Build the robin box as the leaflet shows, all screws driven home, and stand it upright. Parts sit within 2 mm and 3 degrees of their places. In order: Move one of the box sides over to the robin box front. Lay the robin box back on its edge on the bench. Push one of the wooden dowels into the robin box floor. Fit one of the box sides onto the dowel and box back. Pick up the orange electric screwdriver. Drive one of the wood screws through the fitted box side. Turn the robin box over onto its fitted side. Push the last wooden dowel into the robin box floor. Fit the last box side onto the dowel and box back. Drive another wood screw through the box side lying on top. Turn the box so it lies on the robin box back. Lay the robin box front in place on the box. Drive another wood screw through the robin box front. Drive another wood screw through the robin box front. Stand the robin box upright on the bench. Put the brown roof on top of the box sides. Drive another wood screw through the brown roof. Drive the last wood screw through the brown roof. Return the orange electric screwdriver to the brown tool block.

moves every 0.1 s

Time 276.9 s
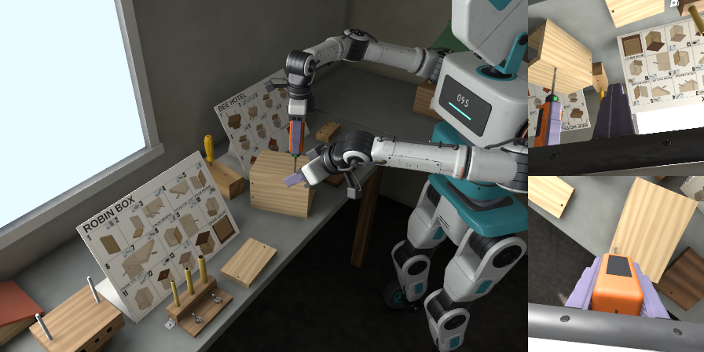C538 R520680516499600500513500599042e567623574 L511670463450571550429500429000e615618404

R500512501
hold
hold
R500504501
R500494501
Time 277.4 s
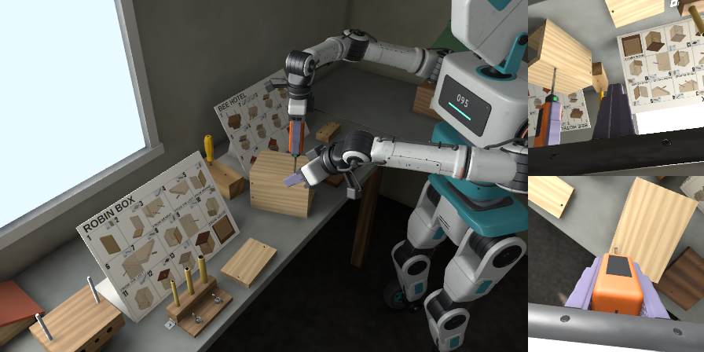C538 R520680516500600500514500599042e567623574 L510671463450571550429500429000e615618404

R500481501
R501470500
R501471499
R500480499
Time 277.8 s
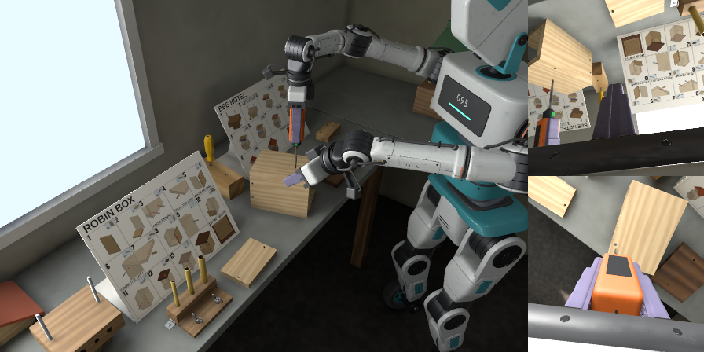C538 R520669516501600500515500599042e568618572 L510670463450571550429500429000e615618404

R499490500
hold
R500499500
hold
L501501500
L505502500503497499500
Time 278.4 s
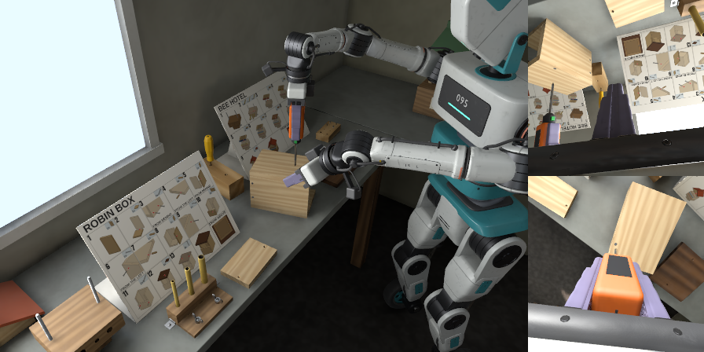C538 R520668516501600500515500599042e568617571 L510671463450571550429500429000e615618404

L510504499506493497500
L517507499510489496500
L522510500514486495500
L524512502517483496500
